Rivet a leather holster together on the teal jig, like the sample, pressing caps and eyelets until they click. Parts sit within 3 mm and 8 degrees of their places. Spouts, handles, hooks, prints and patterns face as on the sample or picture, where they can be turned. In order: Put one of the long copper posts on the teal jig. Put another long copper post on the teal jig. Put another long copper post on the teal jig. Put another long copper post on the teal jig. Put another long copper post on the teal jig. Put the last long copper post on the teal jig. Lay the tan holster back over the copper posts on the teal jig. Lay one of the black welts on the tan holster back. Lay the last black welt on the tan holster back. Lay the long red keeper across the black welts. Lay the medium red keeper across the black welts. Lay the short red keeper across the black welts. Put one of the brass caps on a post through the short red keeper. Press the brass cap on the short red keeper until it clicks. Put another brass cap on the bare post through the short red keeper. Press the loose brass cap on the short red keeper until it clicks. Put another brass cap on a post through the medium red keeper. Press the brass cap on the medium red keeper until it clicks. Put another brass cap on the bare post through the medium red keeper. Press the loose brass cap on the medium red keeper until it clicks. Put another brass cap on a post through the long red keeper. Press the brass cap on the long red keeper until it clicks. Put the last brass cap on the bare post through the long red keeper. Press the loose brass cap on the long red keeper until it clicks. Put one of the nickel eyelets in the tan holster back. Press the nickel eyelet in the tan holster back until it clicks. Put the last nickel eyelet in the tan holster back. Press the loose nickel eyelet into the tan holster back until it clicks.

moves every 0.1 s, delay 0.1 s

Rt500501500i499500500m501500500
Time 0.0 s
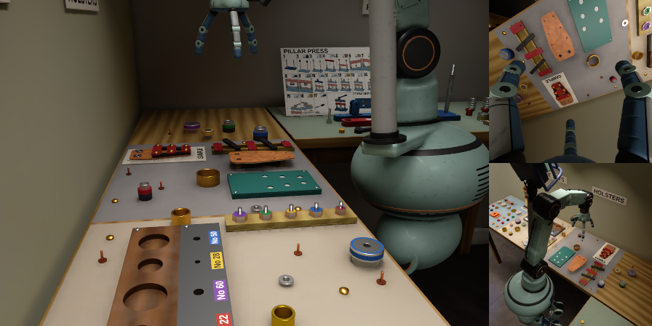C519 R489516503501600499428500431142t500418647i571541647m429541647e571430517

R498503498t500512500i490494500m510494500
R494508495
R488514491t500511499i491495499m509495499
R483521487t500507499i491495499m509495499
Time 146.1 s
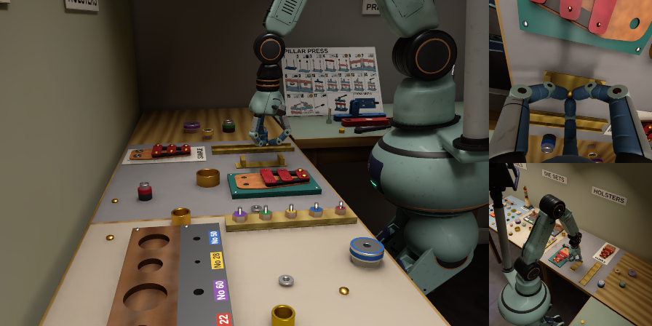C519 R513578502500600501402499521009t500487631i510506631m489506631e557440506

R514500448498500499500
R514500447
R513503449
R512507453
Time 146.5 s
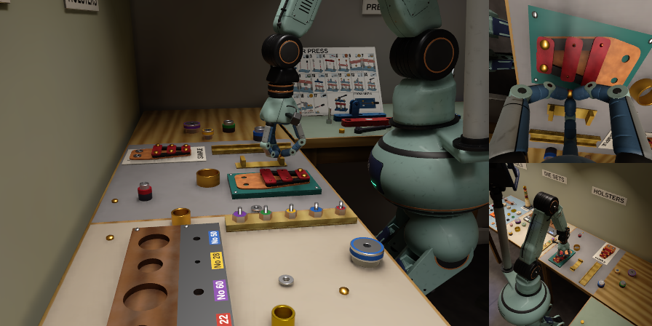C519 R520579479500600501402500521009t500487631i510506631m489506631e558440496

R509512465
R505515479
R502512491t500505497i491496492m509496493
R500506498
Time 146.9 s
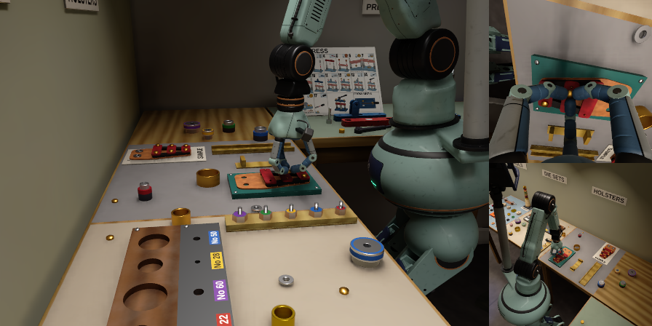C519 R523584469500600500402500521009t500487631i510506631m489506631e555443489

R500502500
R500501500
Rt500506496i493496495
hold
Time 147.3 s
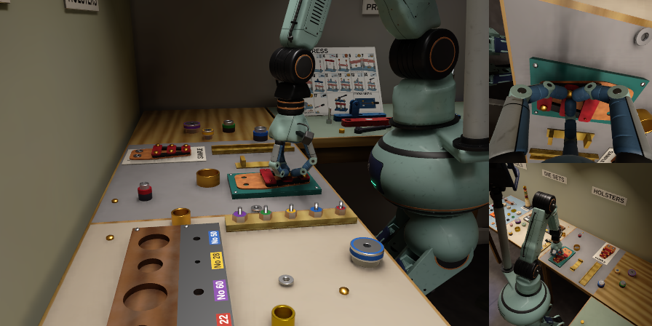C519 R523585469501600500402501521008t500486632i509506629m490506631e554443489

hold
R499502501
R498503501
R498504500
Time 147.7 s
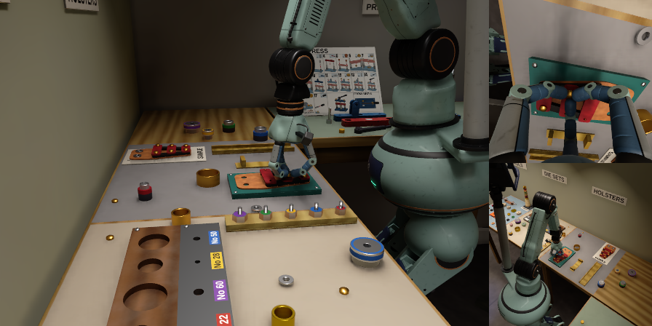C519 R523585469501600500402501521008t500486632i509506629m490506631e554444489

R499503500
R500502500
R500502500t500505497i495497497m507496495
R500501500501499500500t500502499i498499499m502499499
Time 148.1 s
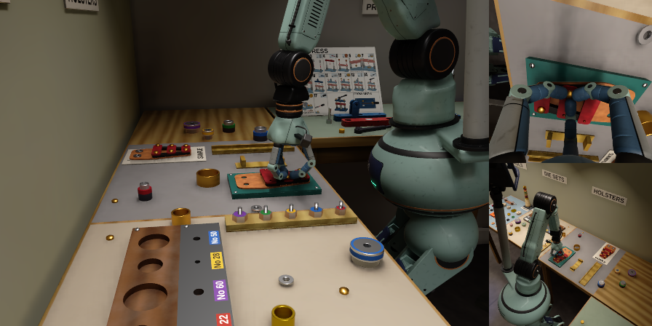C519 R522586469501600500402501521008t500486632i509506630m490506631e553445489

R500501500t500499500i501500500m499500500
Rt500496500i503502500m497502500
hold
hold
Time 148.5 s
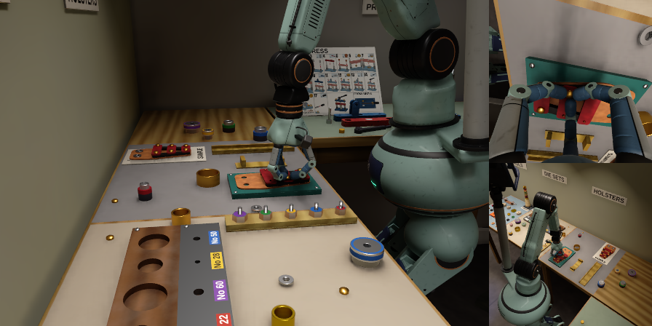C519 R522587469501600501402500520013t500483632i511507630m488508631e553445489

Ri502501501m498501501
Rt500500501i503501502m498501502
hold
Rm498500501
Rm499500500
R500499500i501500501m499500500
R501495499
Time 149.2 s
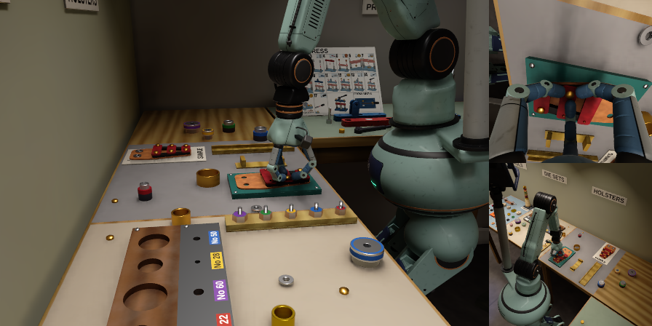C519 R522586469500600501402500520019t500482633i515509632m485509632e553445489

R502491499499500501500t500505500i496498501m504498500
R501492500
R500496500t500505500i495497500m504498500
R500500500t500505500i495497500m504497500
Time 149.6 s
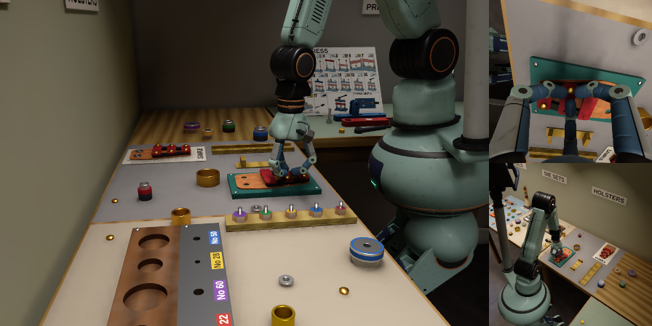C519 R523584469499600500402500520010t500487633i511507633m488507633e555443490

R500502500t500505500i495497500m504497500
R500502500t500505500i495497500m504497500
R500503500t500505500i495497500m505498500
R500504500t500504500i496498499m505498500
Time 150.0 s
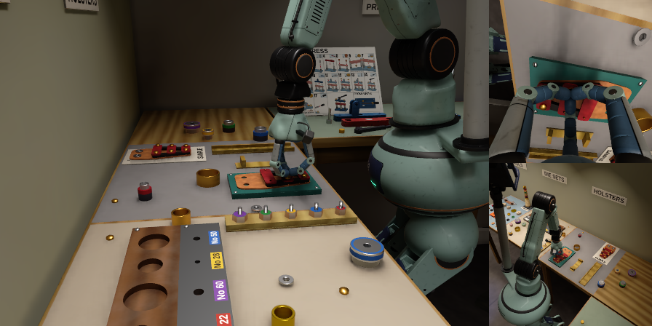C519 R523584469500600500402500520000t500492633i507504634m492504633e555443489

R500505500t500502499i497498498m502499499
R500507500t500506496i492495494m507496494
R500511500t500512491i484490486m515491487
R500513500t500517486i478487478m522487479
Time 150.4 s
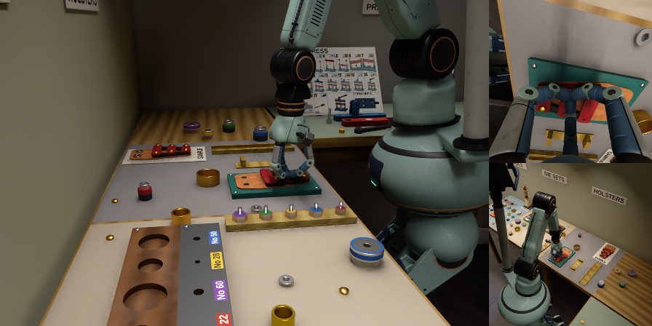C519 R523586468499600500402499520000t500494631i506504632m494504631e554444489

R501515501i478487479
R501515501t500516489
R500514501t500515490i479487482m520488483
R500507501t500509494i485491488m513492489
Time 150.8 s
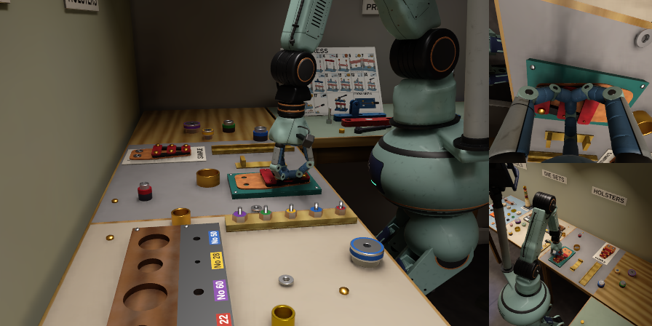C519 R523586468499600500402499520000t500495630i506504631m494504630e553444488

R501499501t500496500i500499498m500500498
R501494501t500486503i510505502m490506502
R500492501t500486503i512507502m489507502
R500494501t500490502i510506502
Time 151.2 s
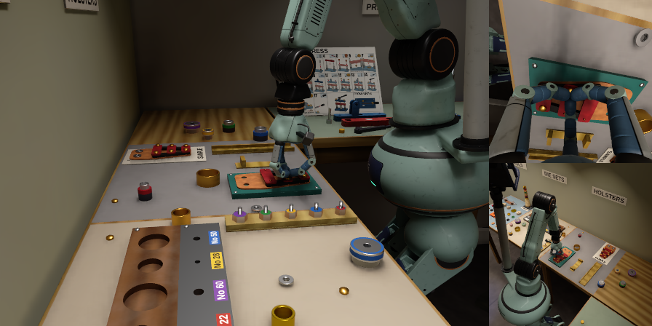C519 R523584469500600500402500520013t500484633i512507632m488507631e555443490

R500498500
hold
Rm499500500
R500499500
R500496500
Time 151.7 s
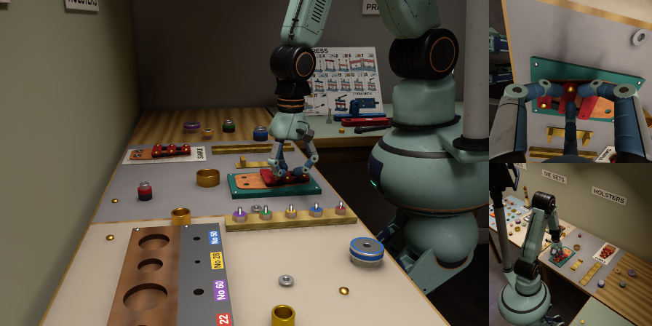C519 R523583469500600500402500520024t500480633i517510633m483510633e556443490

R500490500
R500483500
R500478500
R500481500
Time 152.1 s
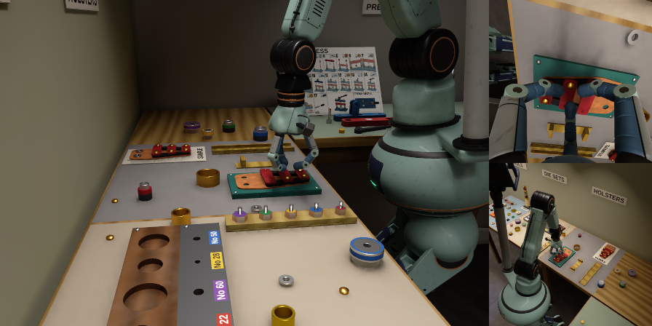C519 R523578469500600500402500520024t500480633i517510633m483510632e561439492

R500486500
R500493500
R499497500
hold
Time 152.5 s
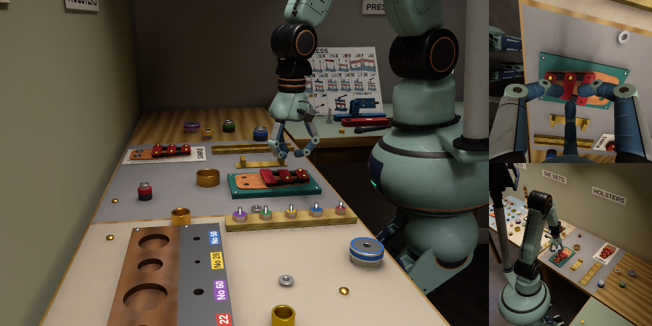C519 R523572469500600500402500520024t500480633i517510633m483510632e564437494

R500500500
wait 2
B501500500
B509500500
B523499500
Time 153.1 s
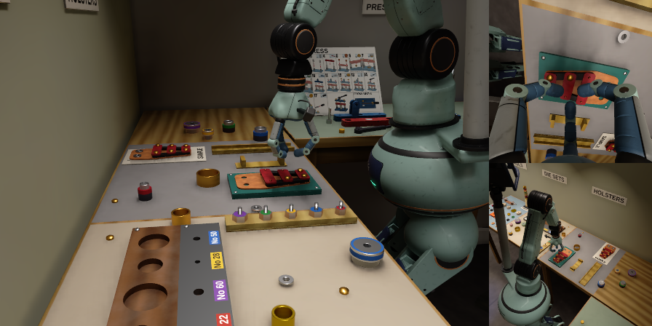C519 R522572469499600500402499520024t500480633i517510633m483510632e563437494

B534498500
B535498500
B523499500
hold
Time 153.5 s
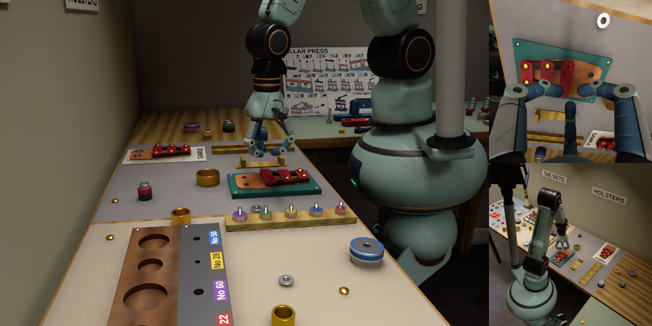C519 R507573471500600500402500520024t500480633i517510633m483510632e550437496

hold
hold
hold
hold
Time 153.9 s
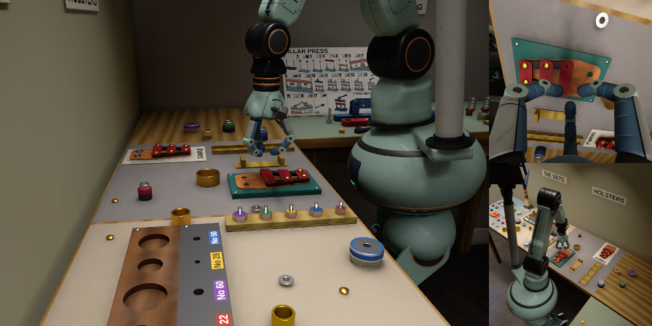C519 R509572471500600500402500520024t500480633i517510633m483510632e550437496

hold
hold
R492500498
R482501496
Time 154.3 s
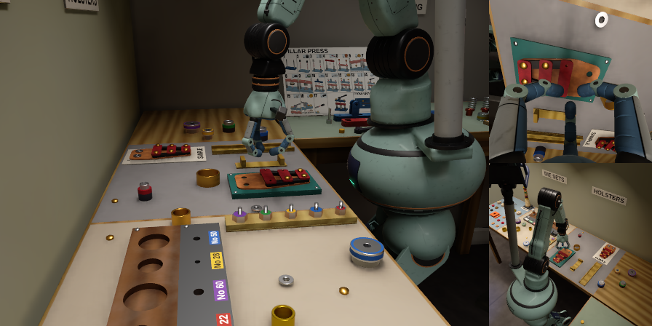C519 R508572471500600500402500520024t500480633i517510633m483510632e549437496

R469502493500499500500
R459502491
R452502489500499500500
R448503488
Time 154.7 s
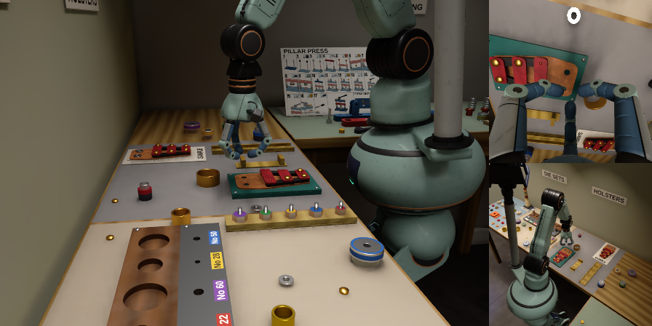C519 R491573467500600500402500518024t500480633i517510633m483510632e540443493

R447503488500499500500
R446503489
R447503489500499501500
R447503488500499501500
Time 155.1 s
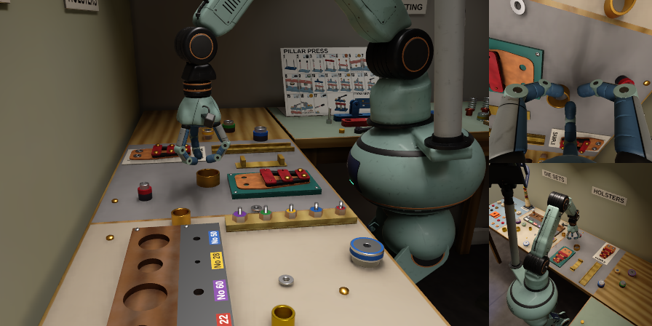C519 R467574461501600500401501517024t500480633i517510633m483510632e527455489

R447503487500499501500
R446503488500499501500
R447504488500499501500
R448507488
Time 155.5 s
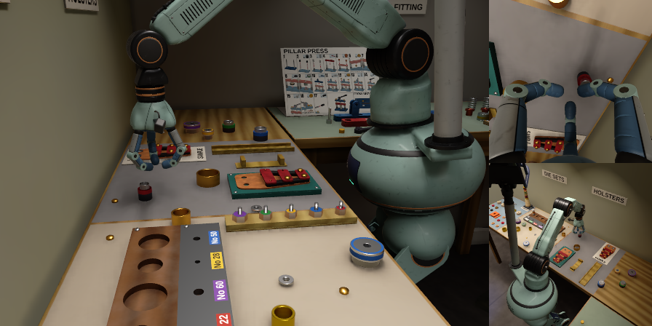C519 R444576456501600500401501515024t500480633i517510633m483510632e515473484

R453516489500499501500
R461525491
R476528495
R489524498
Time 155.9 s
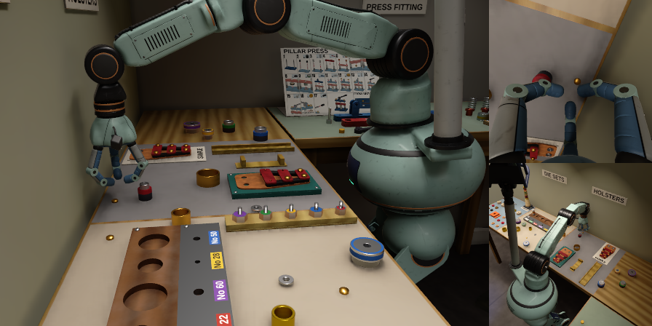C519 R428585452502600500401502514024t500480633i517510633m483510632e506499481

R496514499
R499506499
R500502500
R500501500
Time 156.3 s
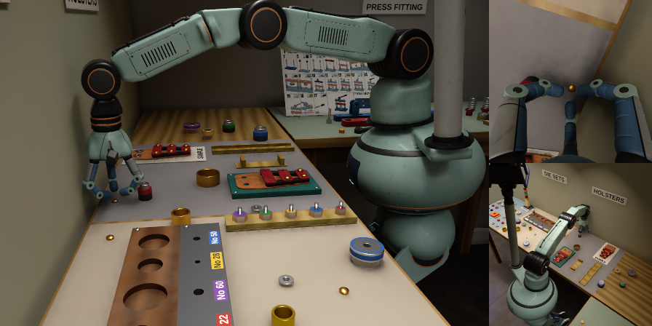C519 R427589452501600500401501514024t500480633i517510633m483510632e505502480

hold
hold
R498503500t500501499i498499499m501499499
R496507499t500504498i495497497m505497497
R497511499t500501499i498499499m502499499
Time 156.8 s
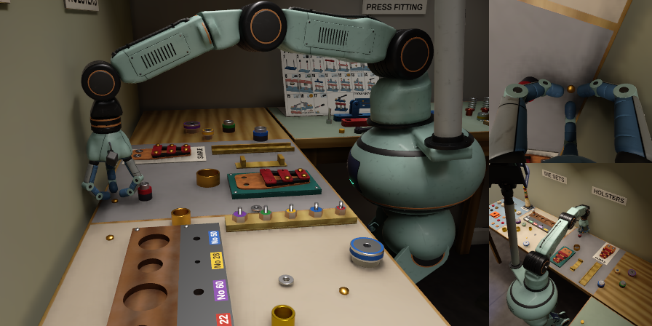C519 R426591451500600500401500514021t500481632i516509632m484509632e505505480

R499511500t500504498i495497497m505497497
R500507500t500501501i500500502m501500502
Rt500501500i498499500m502499500
R500501500t500500502i501501502m499501502
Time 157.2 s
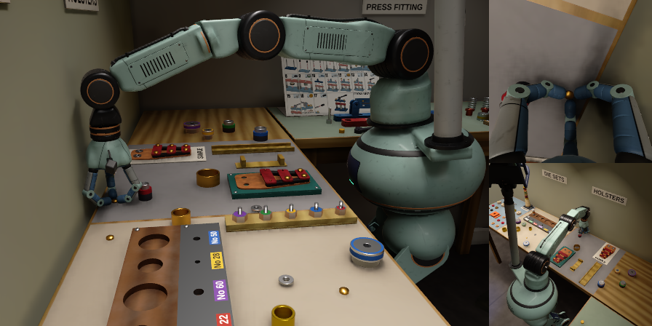C519 R426594451500600500401500514015t500484631i513508631m487508631e504508480

Rt500502500i497498499m503499499
Rt500505498i493496496m507496496
Rt500508496i490494493m510494493
Ri492495495m508495495
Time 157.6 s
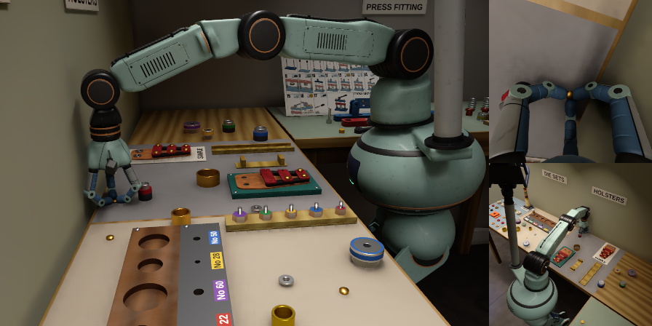C519 R426594451500600500401500514009t500486631i510506630m489506630e504508480

hold
Ri492495495m508496495
Rt500506496i491495494
R500501500m509496494
R500497500
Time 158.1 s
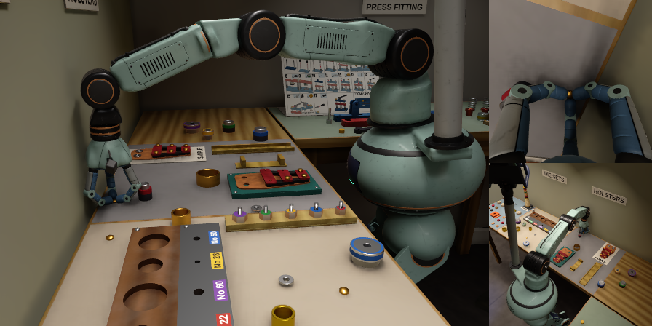C519 R426594451500600500401500514009t500487631i510506631m490506631e504507480

R501491500
R504480501
R510472503500501500500
R523470507500504500500
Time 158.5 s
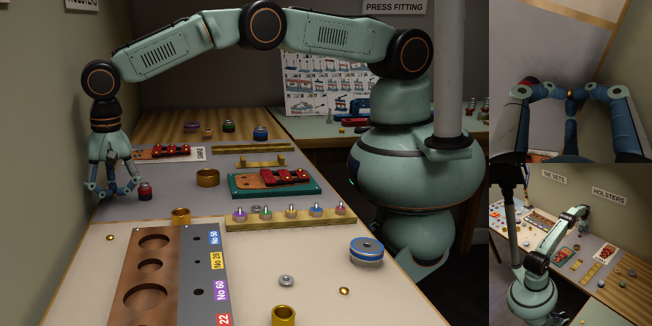C519 R428586452500600500401500515009t500487631i510506631m490507631e506498481

R537473512500507500500
R547483515500508500500
R552493517500508499500
R554499517500507499500
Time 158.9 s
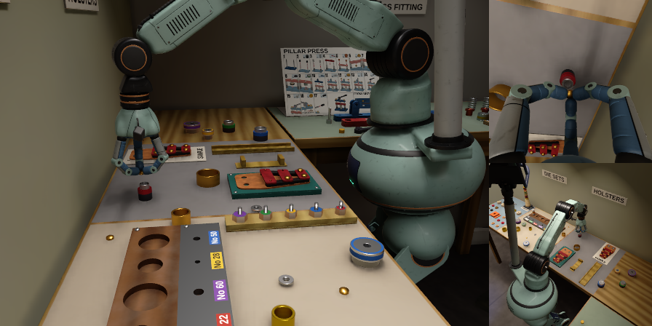C519 R447578458499600500404499526008t500487631i510506631m490507631e516471486

R554500517500508499500
R554501517500508499500
R553501517500508499500
R553501517500508498500
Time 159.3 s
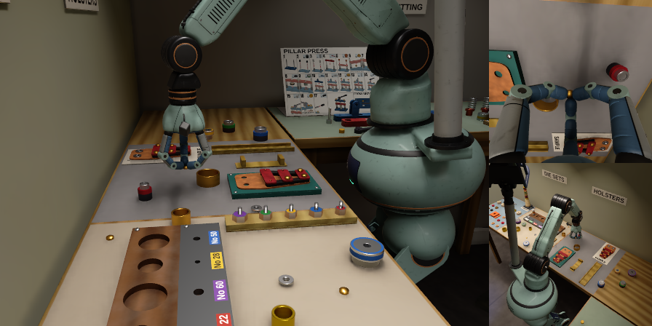C519 R470579466499600499407499538008t500487631i510506631m490506631e528454491

R552500516500508498500
R553500517501508499500
R553500517501508499500
R553500516500508499500
